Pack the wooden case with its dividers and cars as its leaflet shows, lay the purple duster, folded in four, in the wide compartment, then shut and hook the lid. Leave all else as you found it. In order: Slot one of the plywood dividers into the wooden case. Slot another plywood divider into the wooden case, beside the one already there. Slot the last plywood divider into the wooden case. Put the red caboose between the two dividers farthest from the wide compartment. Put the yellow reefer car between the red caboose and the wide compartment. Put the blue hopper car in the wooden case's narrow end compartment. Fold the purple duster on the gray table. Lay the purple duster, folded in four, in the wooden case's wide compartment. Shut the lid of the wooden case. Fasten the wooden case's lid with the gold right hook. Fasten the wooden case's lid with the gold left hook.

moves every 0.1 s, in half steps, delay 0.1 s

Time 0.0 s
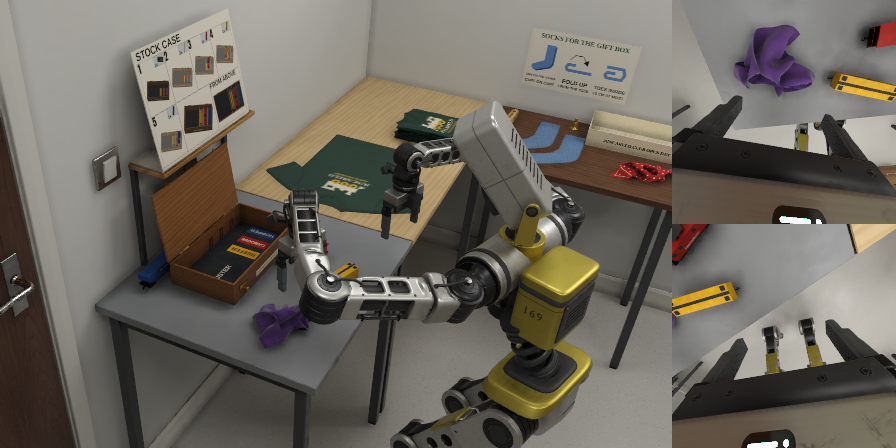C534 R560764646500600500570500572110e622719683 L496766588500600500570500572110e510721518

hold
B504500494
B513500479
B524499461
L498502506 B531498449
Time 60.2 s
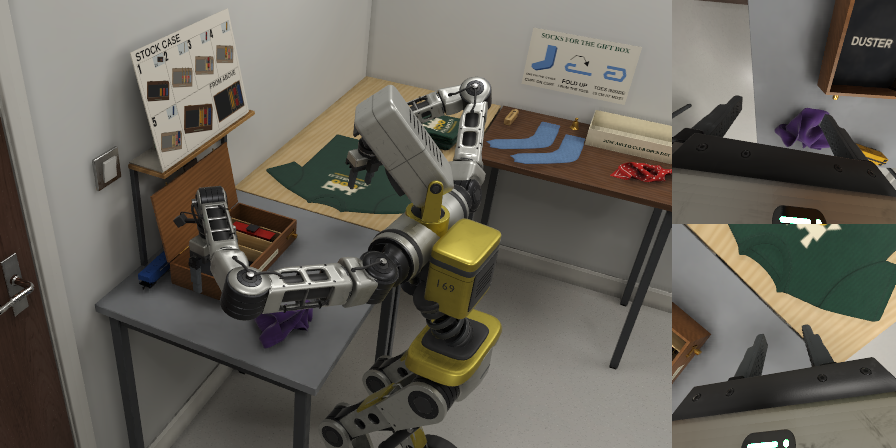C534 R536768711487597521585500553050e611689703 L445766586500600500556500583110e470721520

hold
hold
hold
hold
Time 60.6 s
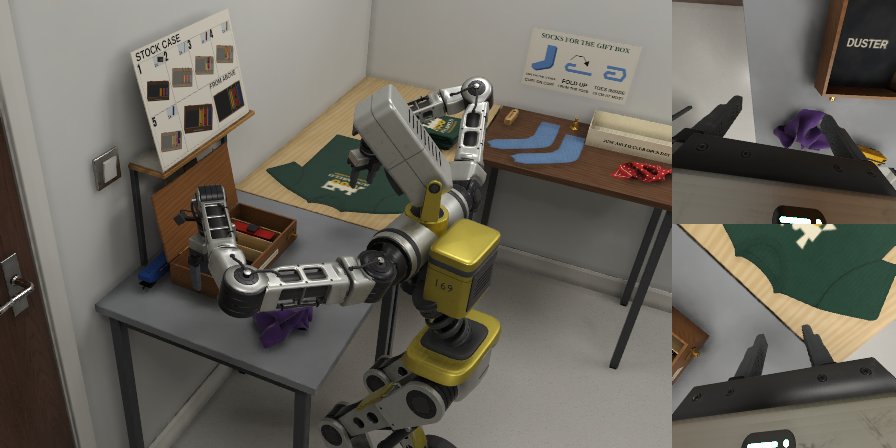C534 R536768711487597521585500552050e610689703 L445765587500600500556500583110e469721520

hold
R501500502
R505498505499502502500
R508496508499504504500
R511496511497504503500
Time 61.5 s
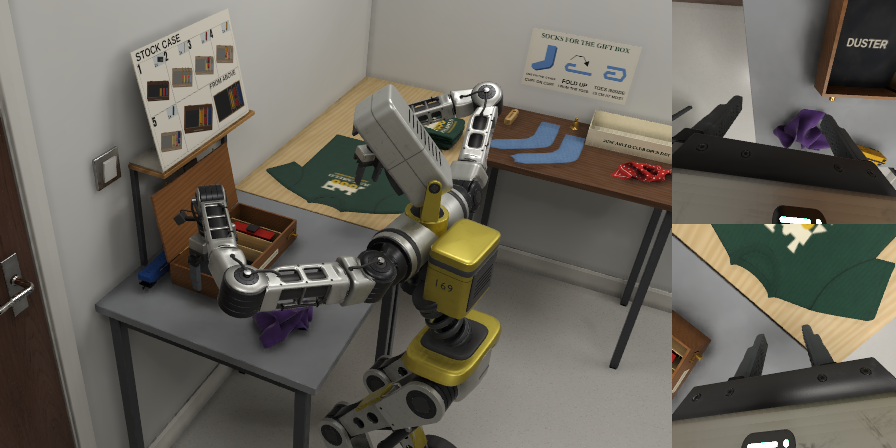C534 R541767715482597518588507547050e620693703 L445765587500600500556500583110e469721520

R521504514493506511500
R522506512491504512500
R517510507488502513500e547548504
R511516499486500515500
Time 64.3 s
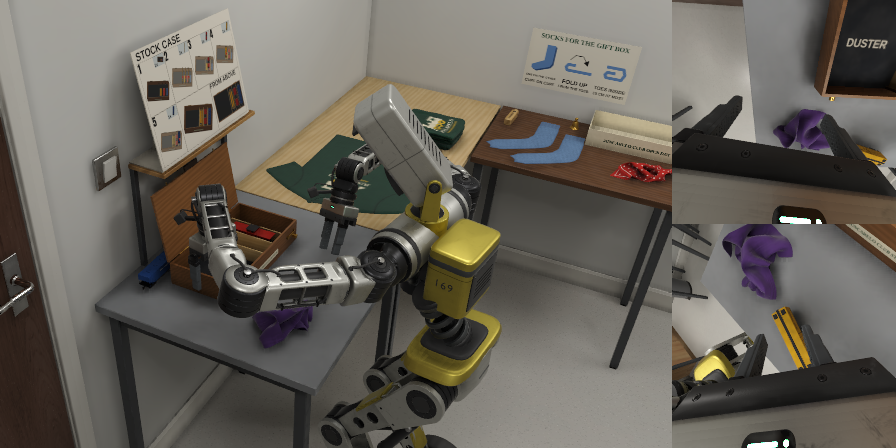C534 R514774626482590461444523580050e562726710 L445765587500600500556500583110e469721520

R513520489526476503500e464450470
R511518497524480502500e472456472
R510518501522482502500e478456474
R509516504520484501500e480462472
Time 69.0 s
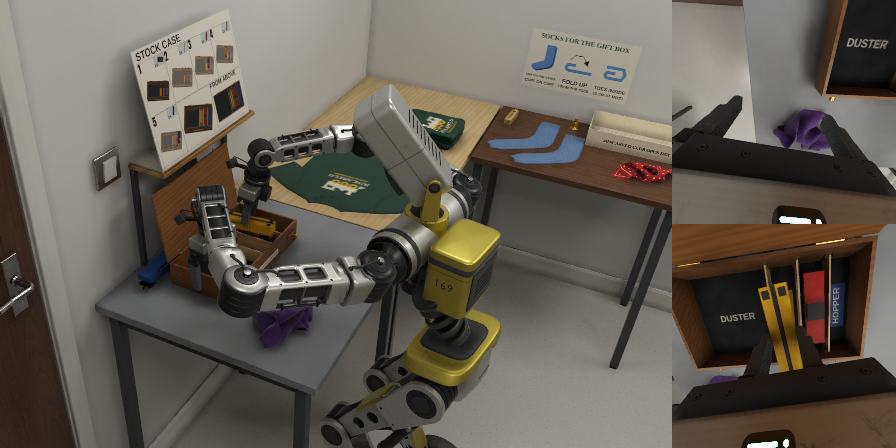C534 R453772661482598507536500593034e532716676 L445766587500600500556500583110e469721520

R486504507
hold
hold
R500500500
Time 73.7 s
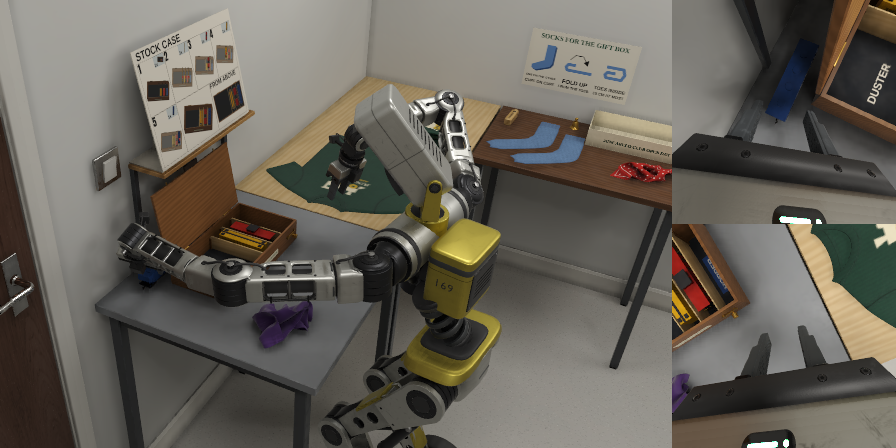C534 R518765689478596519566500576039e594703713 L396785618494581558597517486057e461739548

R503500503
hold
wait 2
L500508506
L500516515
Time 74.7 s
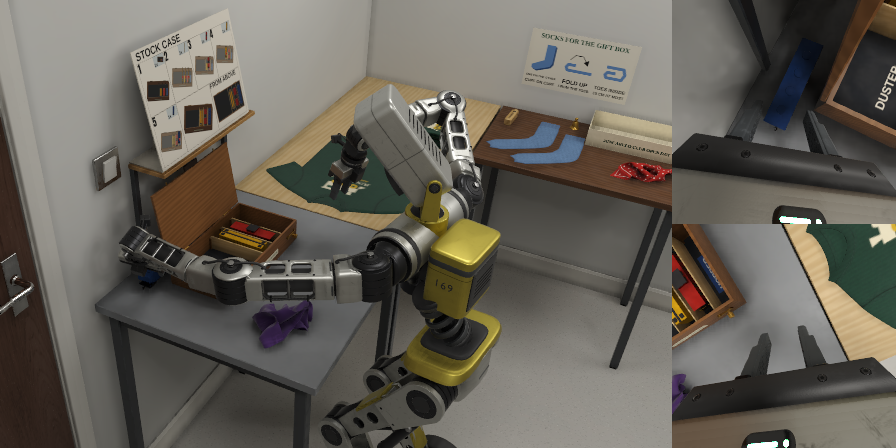C534 R519765689478596519566500575039e594704713 L396792623495581558598517486057e461742555

L498520516
L499518512
L500510506
hold
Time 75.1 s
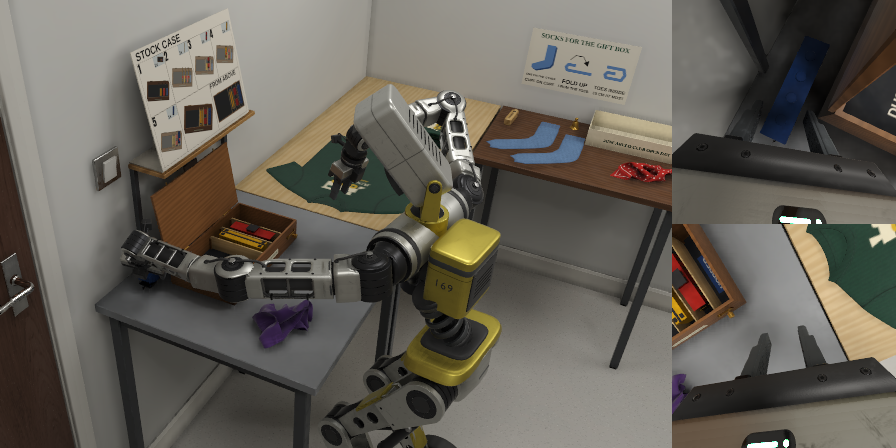C534 R519765689478596519566500575039e594704713 L396796625494581558598517486057e461744558

L500500500
L498500499500500500471
hold
hold
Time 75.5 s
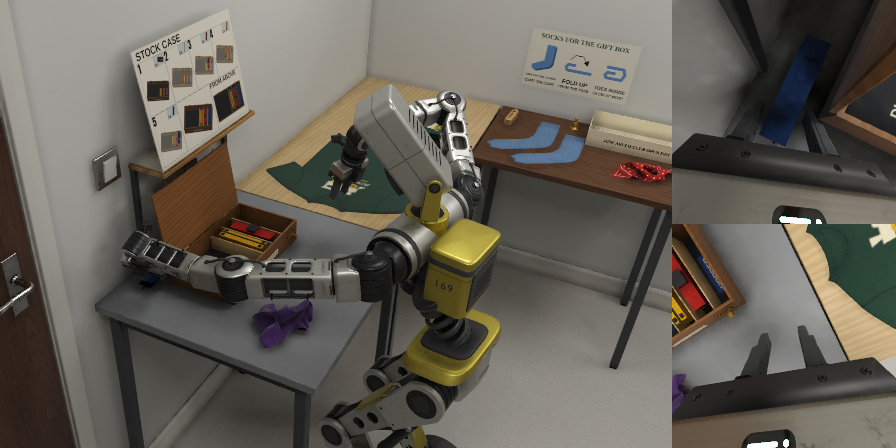C534 R519765689478596519566500575039e594704713 L395795625494581558598517486033e461744559

hold
hold
L500500500498500499494
hold
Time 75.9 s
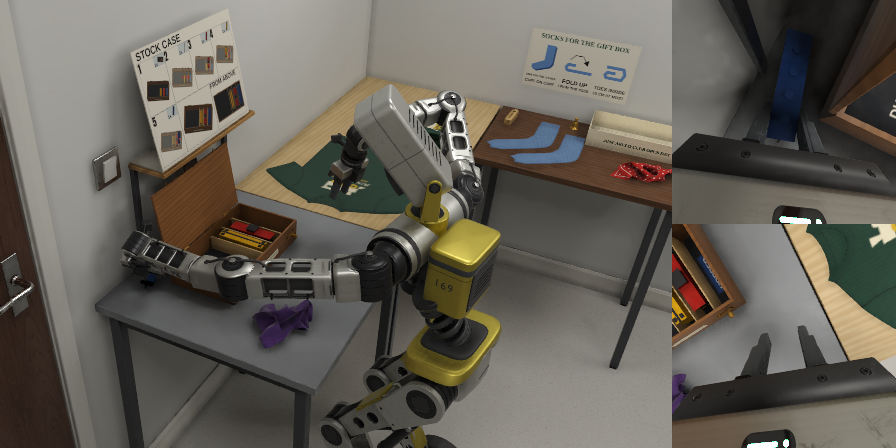C534 R519765689478596519566500575039e594704713 L395795625495581558598517486034e461744559

hold
hold
hold
hold
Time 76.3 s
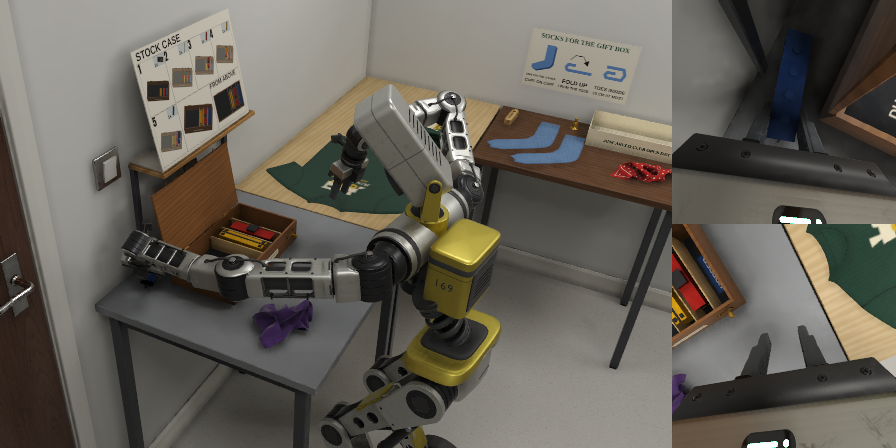C534 R519765689478596519566500575039e594704713 L396795625495581558598516486034e461744559

Le501492498
hold
Le500484500
hold
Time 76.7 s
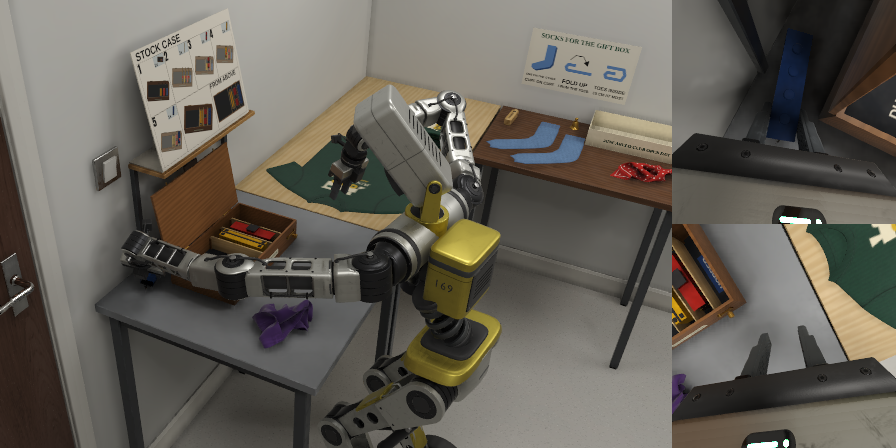C534 R519765689478596519566500575039e594704713 L396795626495581558598517486034e461742559

Le499482502
hold
Le501486504
L499498496500498494500
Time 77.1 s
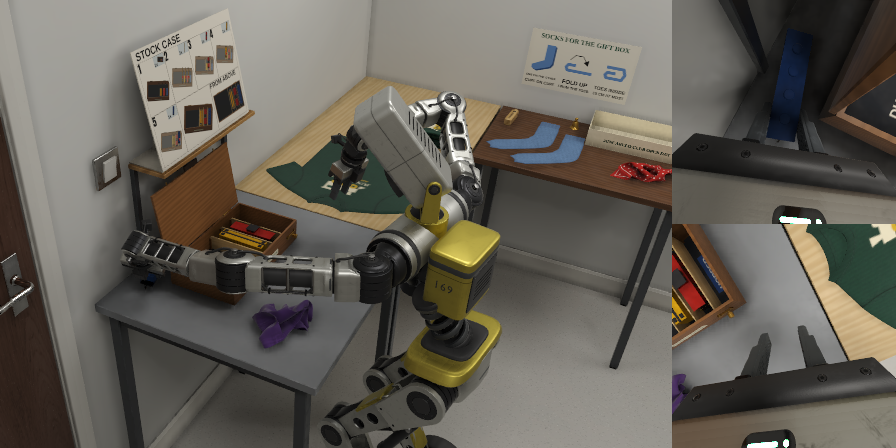C534 R519765689478596519566500575039e594704713 L395795625495581558598517486034e461739559

L497494489497498487500
L498490485498498483500
L505488474501494482500e516520574
L505488464500492484500e504504516
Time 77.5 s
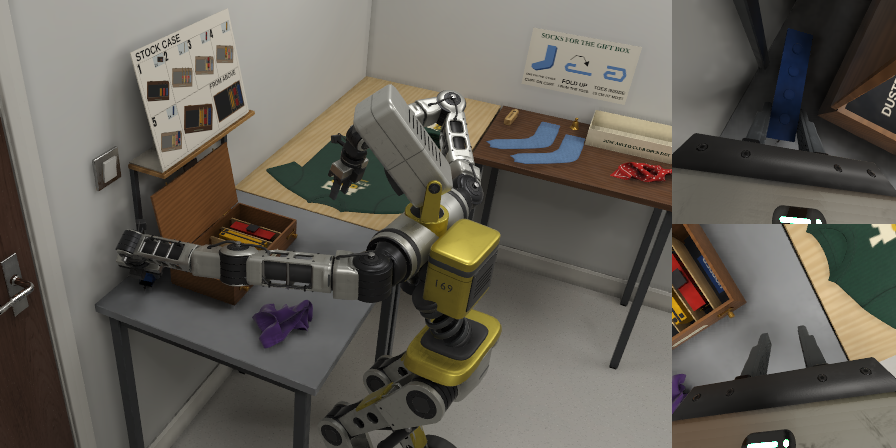C534 R519765689478596519566500575039e594703713 L395794623502582557599506487034e463741572

L498490462498490491500e486482434
L496496460499488496500
L500494463502488501500
L503498464502488501500
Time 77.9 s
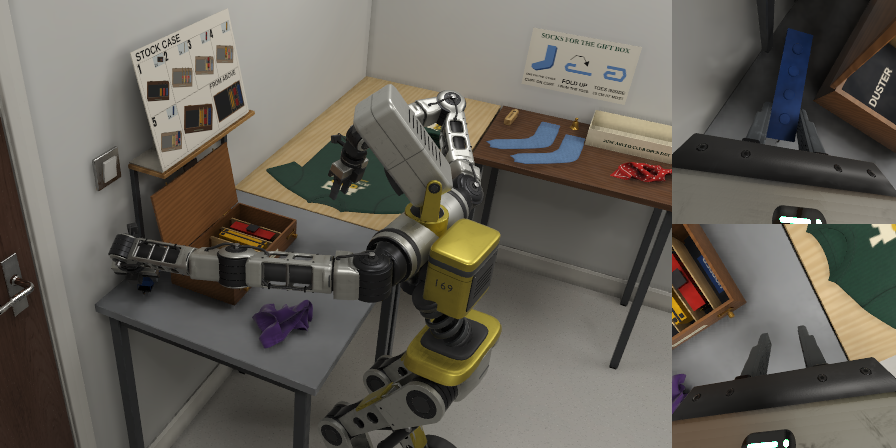C534 R519765689478596519566500575039e594704713 L395793614503582557600500495034e461737555

L508496455500484500500
L515498442500480500500
L523496446500470500500
L529498462501458498500e526470408
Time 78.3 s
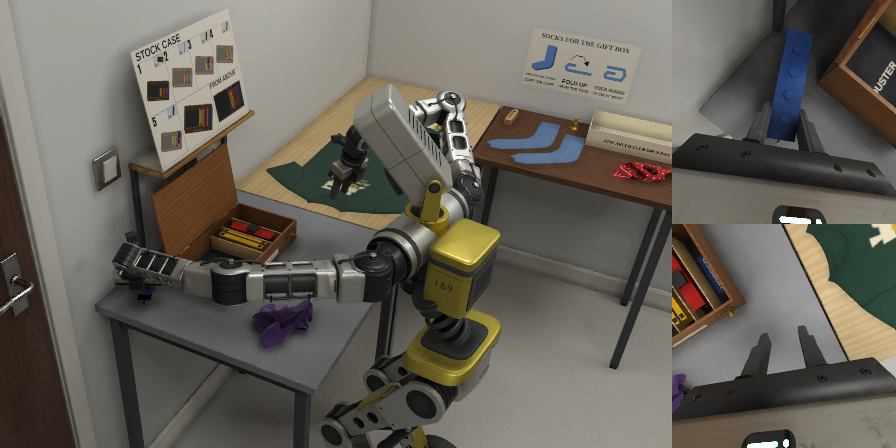C534 R519765689478596519566500575039e594704713 L398792602492582556599501514034e463733534

L535500476501452498500e528462425
L542500482500452500500
L545500487500452500500
L546500491502452499500
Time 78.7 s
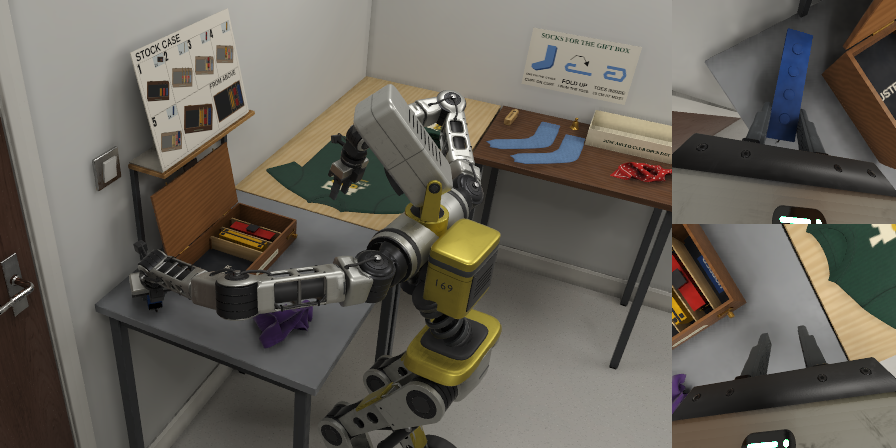C534 R519765689478596519566500575039e594704713 L405792598474582550589501545034e469725520

L547502494503452497500e515492473
L545502495501454498500e512506476
L544504499500454500500e506520485
L548506506500452500500e499518498
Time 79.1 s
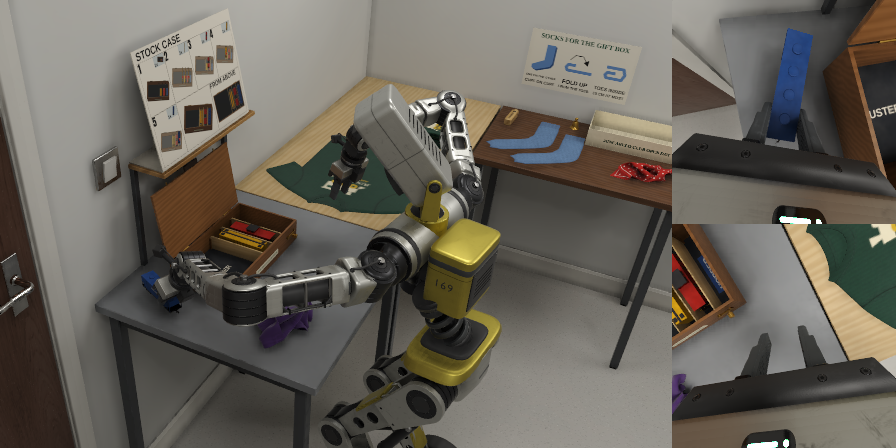C534 R519765689478596519566500575039e594704713 L415793596459582539568500573034e472726515

L544506507500456500500
L535504507502462501500
L524508504502474501500
L512514503
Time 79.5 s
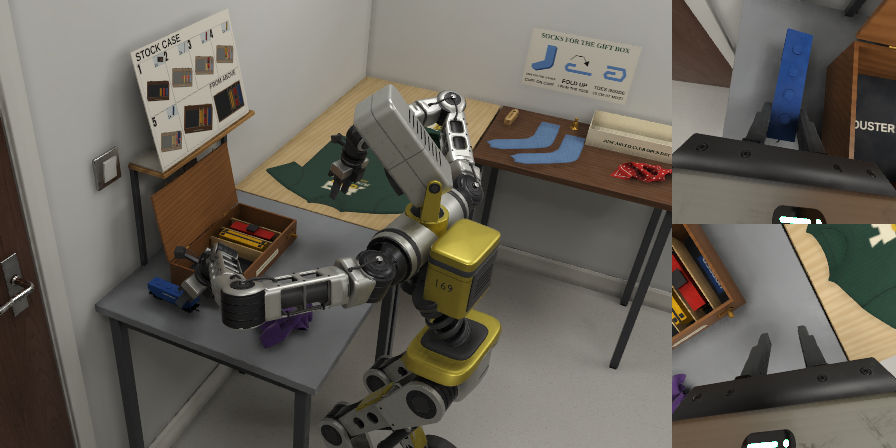C534 R519765689478596519566500575039e594704713 L424794598448582525543500590034e470727518

L504510501
L500506500
L500502500
hold
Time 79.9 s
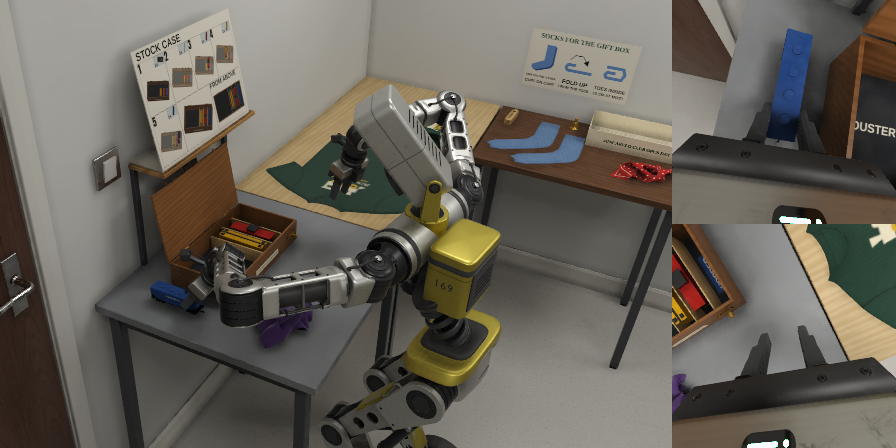C534 R519765689478596519566500575039e594704713 L425796598448582524541500591034e469728518

hold
L500504500500498500514
hold
hold
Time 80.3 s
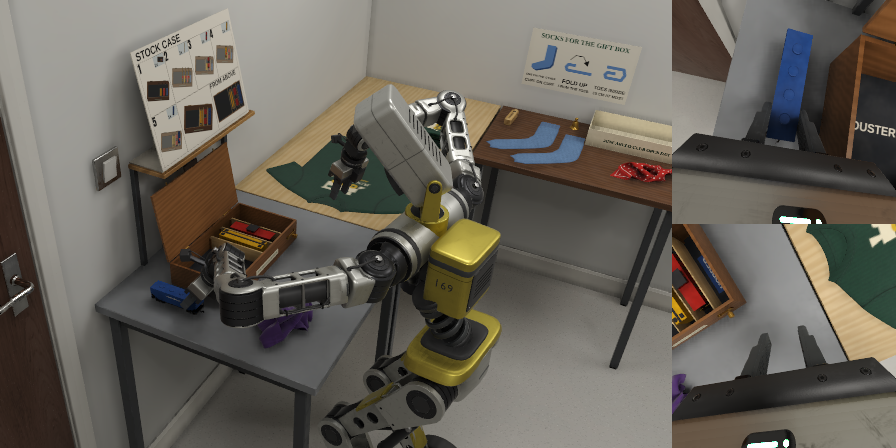C534 R519765689478596519566500575039e594704713 L425796598448582523540500591048e469728519

L494496500497500497500
L488494505494500490500
L483492508492500481500
L479490509490500477500
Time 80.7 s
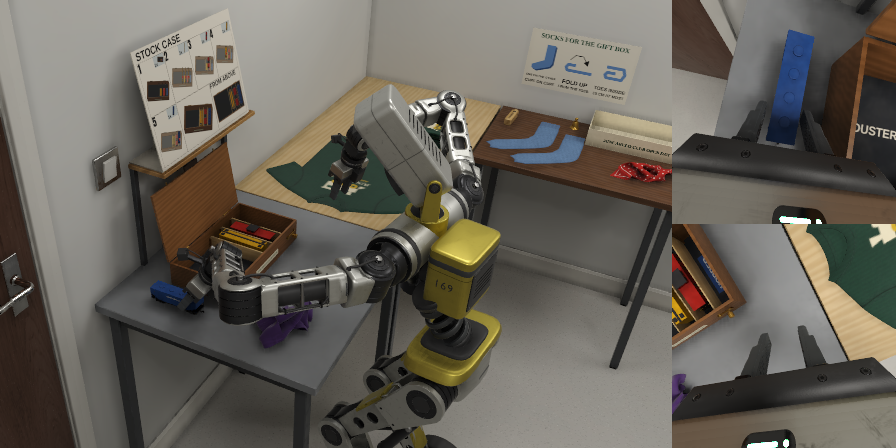C534 R519765689478596519566500575039e594704713 L423795599454587520540500592048e468726522

L476486512490502477500
L476486512490502477500
L481488509489500479500
L486492507492500481500
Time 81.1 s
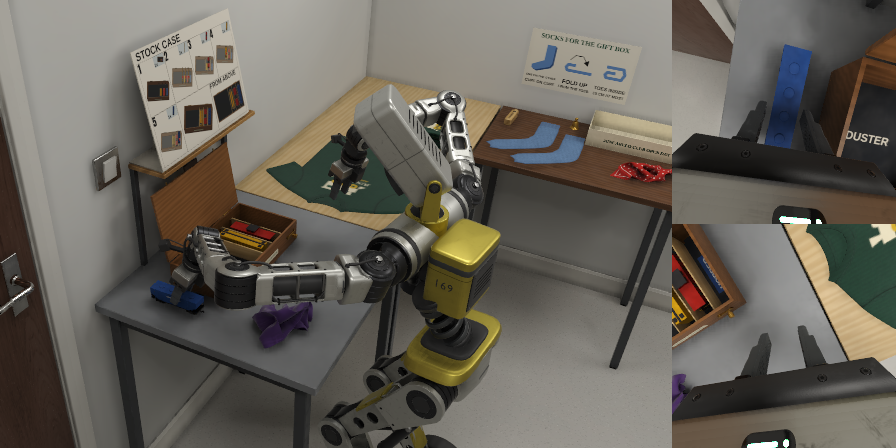C534 R519765689478596519566500575039e594704713 L418792601471595513541501591048e465724531

L490496506497500489500
Le497494512
L500500500
L500498500500500500500
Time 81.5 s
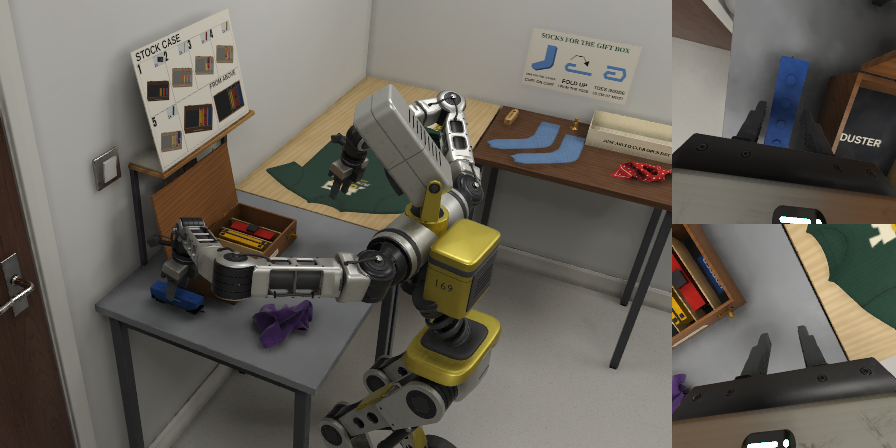C534 R519765689478596519566500575039e594703713 L417792602476596511541500591048e464723534

hold
hold
L500500500500500500483
hold
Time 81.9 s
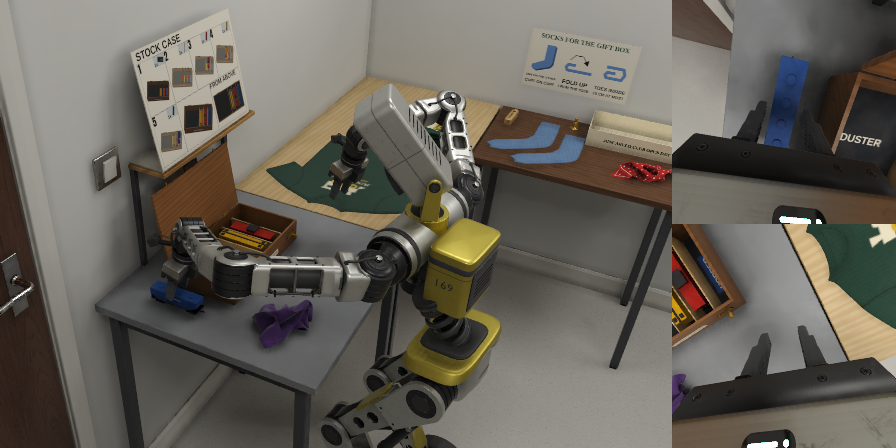C534 R519765689478596519566500575039e594703713 L417792602476596511541500591045e464723534

hold
L500492500
L500480500500500500496
L500456500
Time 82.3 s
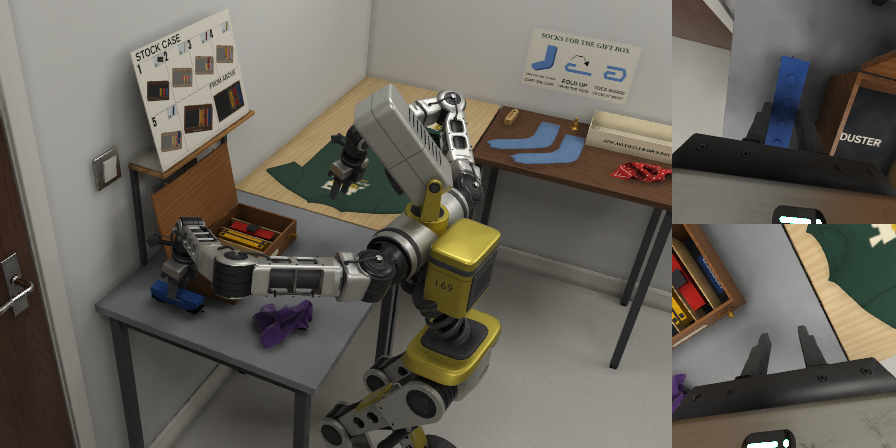C534 R519765689478596519566500575039e594703713 L417791602476596511541500591034e464722534

L500432500
L504416499
L507410498e509464496
L514420495
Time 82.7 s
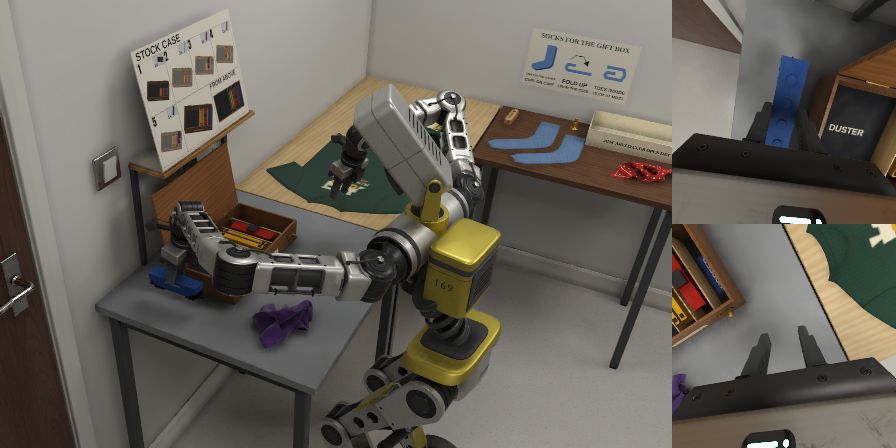C534 R519765689478596519566500575039e594703713 L417775602476596511541500591033e466716532

L523434492
L532452502
L542462521
L546482552
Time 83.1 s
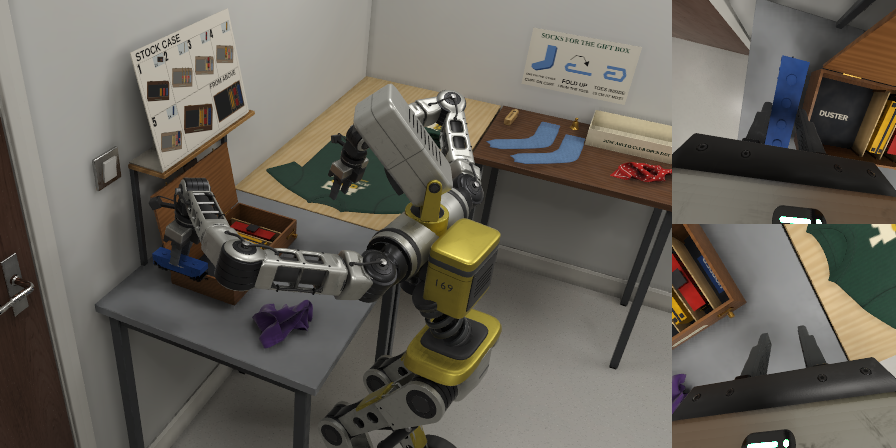C534 R519765689478596519566500575039e594703713 L423762602476596511541500591033e467712531

L544502578e491480558
L540514591e491480574
L538512593
L540514591500498500500
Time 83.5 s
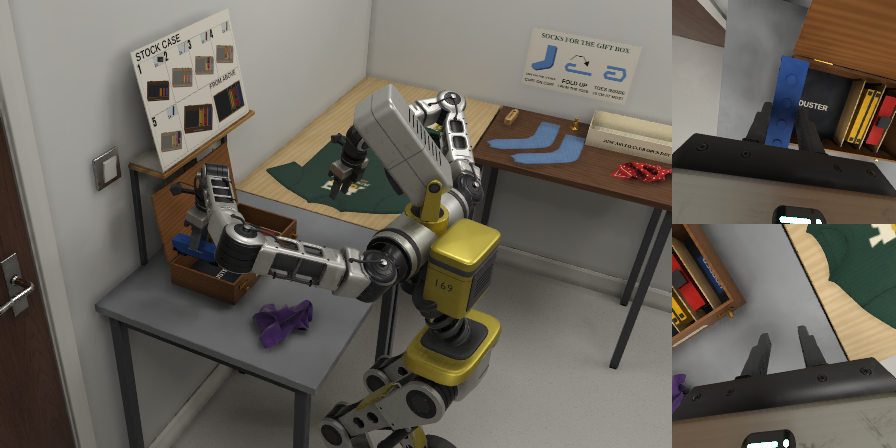C534 R519765689478596519566500575039e594703713 L432762619476596511541500591033e465708546

L540514593
L540514593
L540514591e511498586
L540512591e516498587
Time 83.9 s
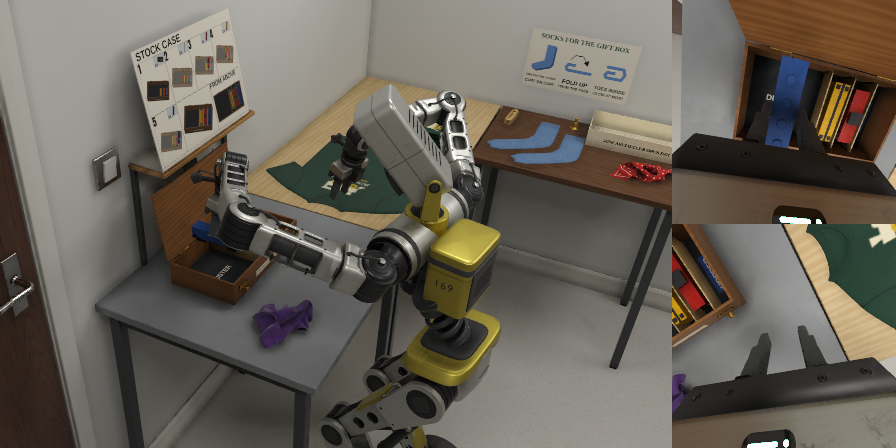C534 R519765689478596519566500575039e594704713 L442766642476597510540500592033e466708565

L540512591e520506588
L540514593e526512590
L540514593e532516589
L540512591e539518589
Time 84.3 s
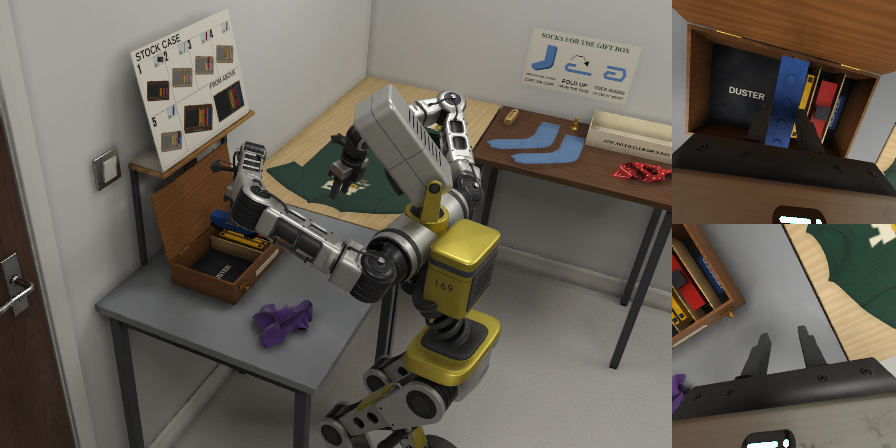C534 R519765689478596519566500575039e594704713 L450769660476597510540501591033e472711585

L540514591e548522591
L537512586
L533512579
L523508560
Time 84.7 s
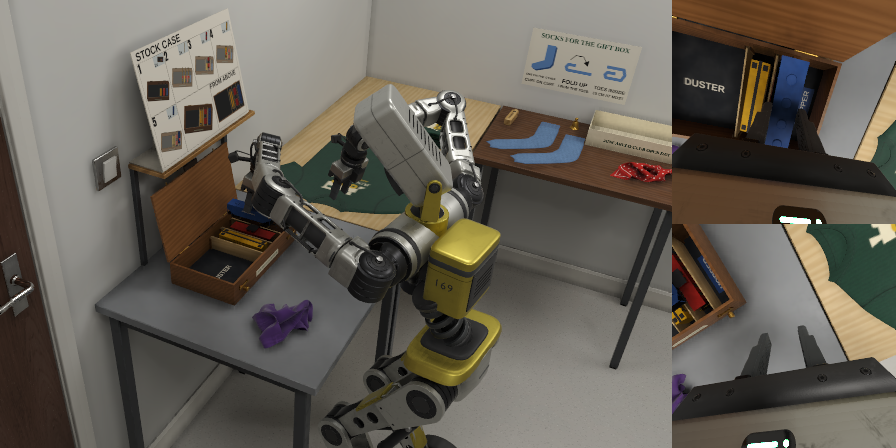C534 R519765689478596519566500575039e594703713 L459772679476597510540500592033e484717605

L515504537
L506500516
L501500504
L499500502
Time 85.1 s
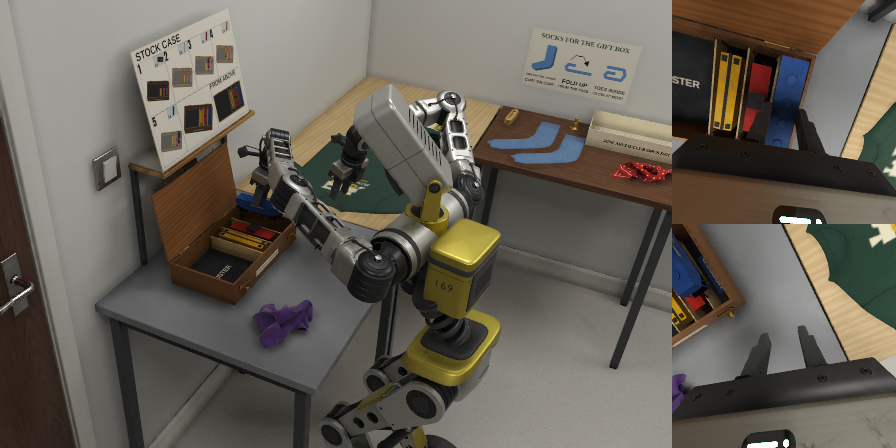C534 R519765689478596519566500575039e594703713 L462773686476596510540500591033e489720610

hold
hold
hold
L503506497
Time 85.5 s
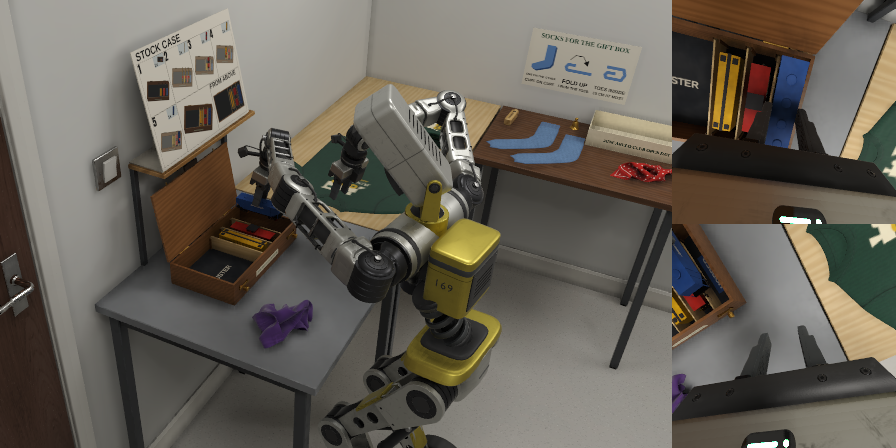C534 R519765689478596519566500575039e594703713 L462773687476596511540500591033e489720610

L507516496
L507528496500502500500
L505538497
L501544498
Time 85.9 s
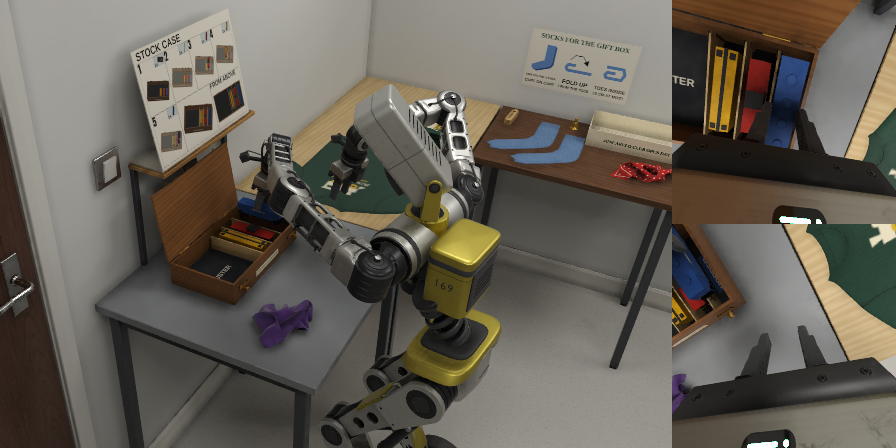C534 R519765689478596519566500575039e594703713 L463779686476596511541500591033e487722609

L500546500
L499538502
L502528501
L500520500e502502501
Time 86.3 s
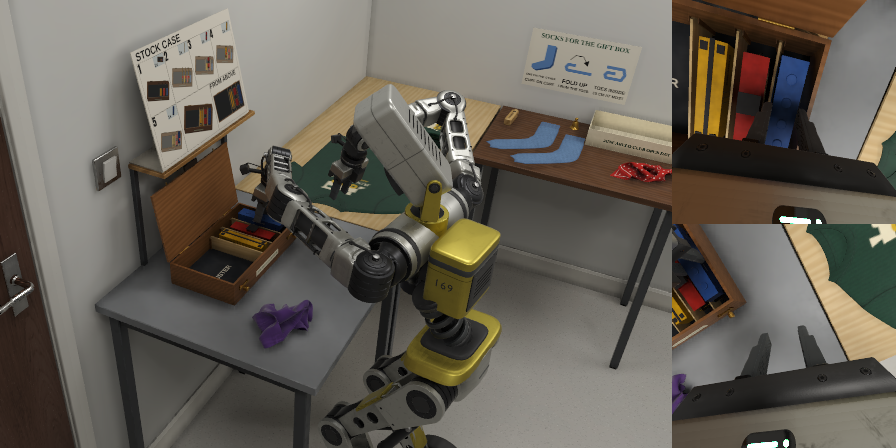C534 R519765689478596519566500575039e594703713 L463787686476596511541500591033e486726609

L500516500
L500506500
hold
hold
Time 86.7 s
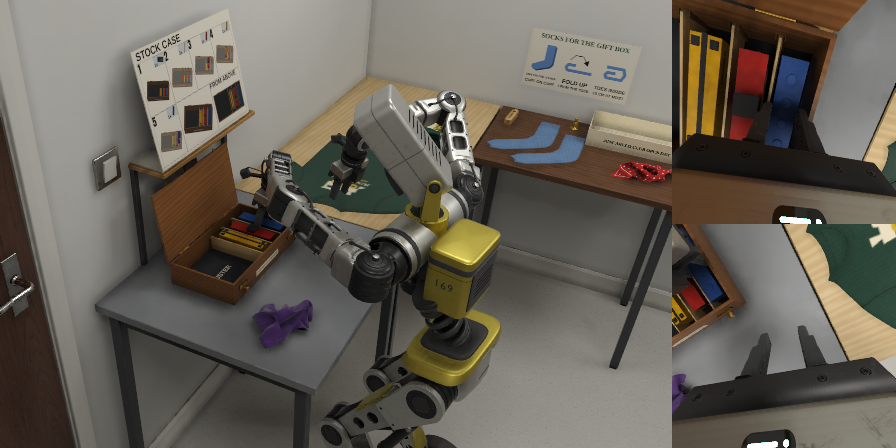C534 R519765689478596519566500575039e594704713 L463790686476596511541500591033e487726609

hold
L500500500500500500510
L500500500502500501503
hold
hold
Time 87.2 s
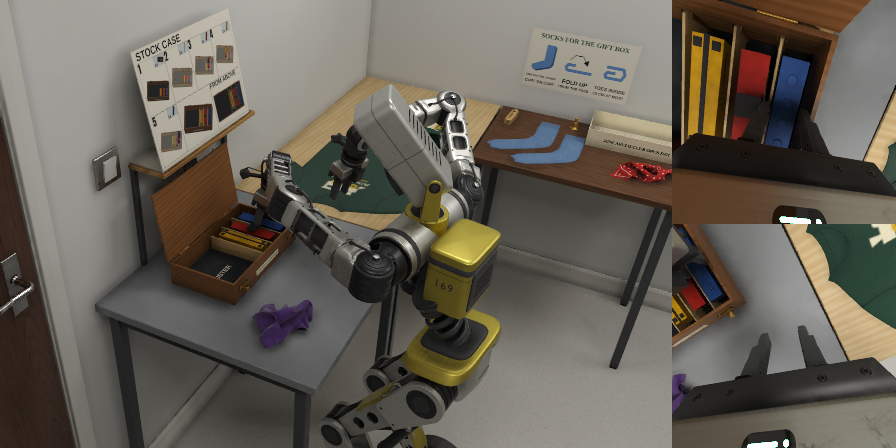C534 R519765689478596519566500575039e594704713 L463789686476596512541499591036e486726609

hold
hold
hold
hold
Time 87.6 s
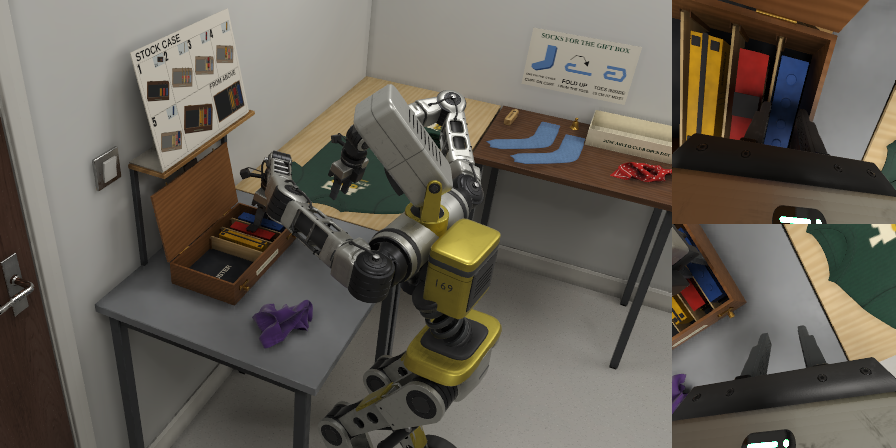C534 R519765689478596519566500575039e594704713 L463789686476596512541499591036e486726609

L500486500
L500470500
L500450500
L501434496500500500493
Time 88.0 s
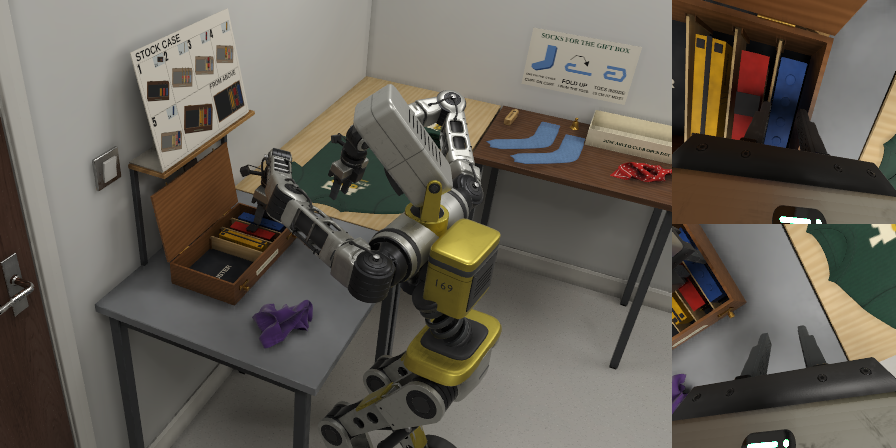C534 R519765689478596519566500575039e594704713 L463785686476596512541500591036e486723609

L501424480
R501500498500500500493 L504428462500502500500
R496502493500498500500 L506458439503506495500e451450427
R491504485499496498500 L509492420506510491500
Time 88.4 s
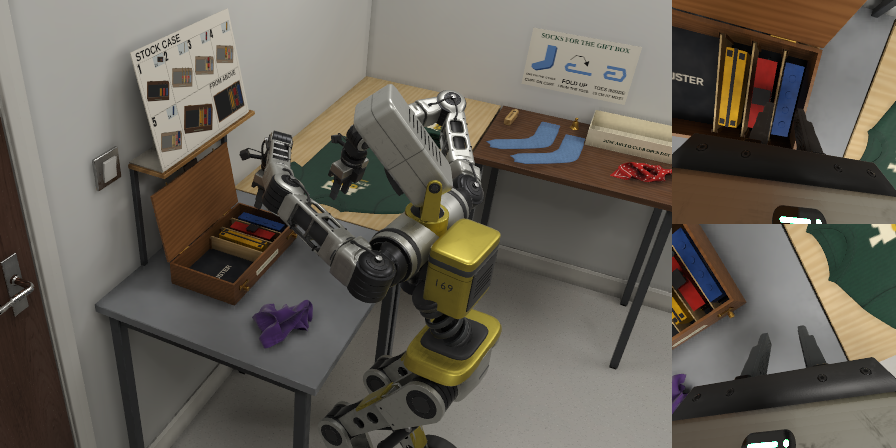C534 R519765689478596519565500576032e593703713 L464769678477596513543498590029e480713599

R485508471499490496500 L510508406509514490500
R475514452500482494500 L513512394509514488500
R466520431498474491500 L516514384509514488500
R456524414499468489500e411488470 L515514380509514488500e463504364
